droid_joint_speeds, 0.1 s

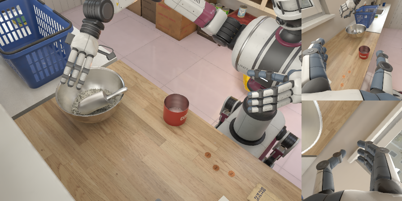R joints 154 49 42 75 132 39 131, 772 -368 280, 76 31 -57, 21 71 67, 28, tips 0 -24 145, 23 22 147, 0 22 147, -23 22 146. L joints 144 62 89 142 85 33 -55, 440 35 318, 50 -82 -29, -87 -47 -19, 126, tips 0 76 145, 23 -74 147, 0 -74 147, -23 -74 147. Torso joints 142. Camera 981 172 800, -47 -46 -75, -71 70 1

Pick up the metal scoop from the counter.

[-0.17, 0.48, 0.47, -0.06, 0.11, 0.86, -0.05, 0.78, 0.000, 0.000, 0.000, 0.000, 0.000, 0.000, 0.000, 0.000, 0.000, 0.000, 0.000, 0.000, -0.02, -0.01, -0.02, 0.00, -0.03, -0.01, 0.01, 0.00, 0.000, 0.000, 0.000, 0.000, 0.000, 0.000, 0.000, 0.000, 0.000, 0.000, 0.000, 0.000, 0.005]
